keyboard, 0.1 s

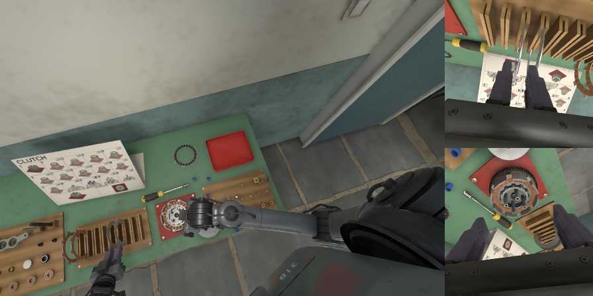R -128 793 28, -33 94 -1, -10 -5 -99, 94. L -420 883 -88, -21 71 68, -95 0 -30, 22. Base. Head -39 69. Camera 1774, 0 93 36, 100 0 0

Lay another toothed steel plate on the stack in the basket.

L> a1 f5 w5
